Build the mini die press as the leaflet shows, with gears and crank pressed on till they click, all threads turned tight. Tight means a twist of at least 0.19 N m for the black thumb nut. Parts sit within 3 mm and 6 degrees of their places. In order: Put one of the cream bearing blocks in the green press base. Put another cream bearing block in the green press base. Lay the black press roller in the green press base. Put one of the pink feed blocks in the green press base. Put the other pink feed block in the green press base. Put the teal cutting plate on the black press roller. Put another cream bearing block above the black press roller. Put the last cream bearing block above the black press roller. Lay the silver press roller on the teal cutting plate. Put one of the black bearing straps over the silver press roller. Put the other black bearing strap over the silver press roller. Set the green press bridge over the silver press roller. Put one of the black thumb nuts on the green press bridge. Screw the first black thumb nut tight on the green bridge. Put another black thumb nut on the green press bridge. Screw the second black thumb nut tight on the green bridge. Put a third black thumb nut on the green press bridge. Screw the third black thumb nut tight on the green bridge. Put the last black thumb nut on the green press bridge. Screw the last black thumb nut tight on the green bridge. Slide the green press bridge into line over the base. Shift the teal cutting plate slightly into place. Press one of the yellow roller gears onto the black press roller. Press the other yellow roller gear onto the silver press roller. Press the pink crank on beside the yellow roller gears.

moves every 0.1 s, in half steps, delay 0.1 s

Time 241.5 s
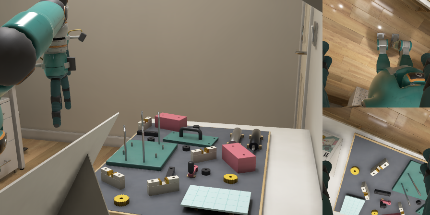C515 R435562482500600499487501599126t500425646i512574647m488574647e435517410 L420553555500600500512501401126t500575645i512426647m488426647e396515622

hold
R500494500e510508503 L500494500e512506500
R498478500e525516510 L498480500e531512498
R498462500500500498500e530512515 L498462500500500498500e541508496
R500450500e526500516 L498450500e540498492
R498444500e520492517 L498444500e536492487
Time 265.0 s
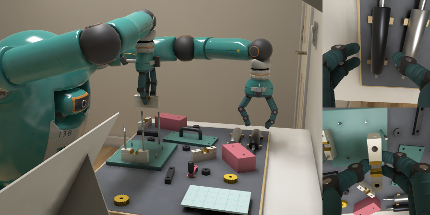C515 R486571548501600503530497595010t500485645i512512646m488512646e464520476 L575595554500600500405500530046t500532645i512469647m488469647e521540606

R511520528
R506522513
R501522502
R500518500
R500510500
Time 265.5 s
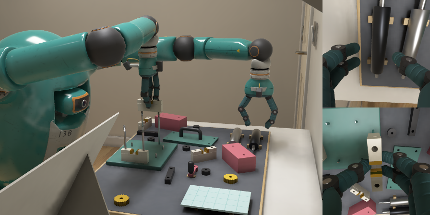C515 R488576553501600503531497595010t500485645i512512646m488512646e465523480 L575595554500600500405500530046t500532645i512469647m488469647e521540606

R500504500
hold
hold
R500510500
R500518500t500520491
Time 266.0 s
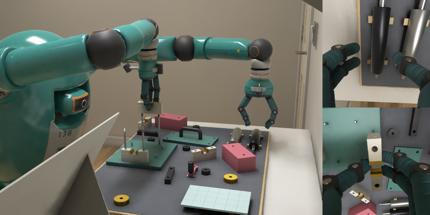C515 R488578553501600503531497595010t500485645i512512646m488512646e466524480 L575595554500600500405500530046t500532645i512469647m488469647e521540606

R500522500
R500518500
R500510500
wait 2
R496506502
R494504501
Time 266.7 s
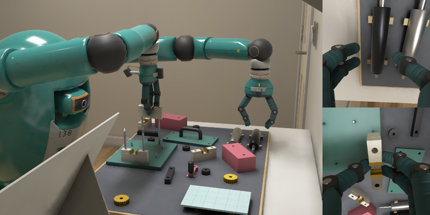C515 R488581553501600503531497595010t500485645i512512646m488512646e466526480 L575595554500600500405500530046t500532645i512469647m488469647e521540606

hold
R495504503
R498500501
R502500499
R504500500
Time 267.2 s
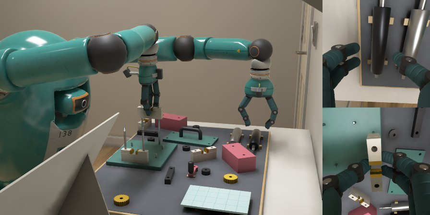C515 R488582553502600503531497595010t500485645i512512646m488512646e466526479 L575595554500600500405500530046t500532645i512469647m488469647e521540606

R506500499
hold
R502498499
R499498498
R497498497
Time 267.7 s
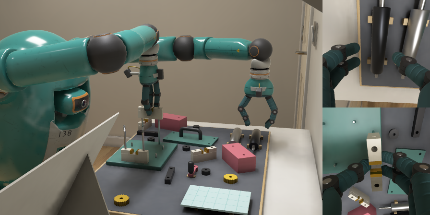C515 R488582553501600503530497595010t500485645i512512646m488512646e466526480 L575595554500600500405500530046t500532645i512469647m488469647e521540606

R497500497
hold
R500500500
R501500502
R502500504
R503500505
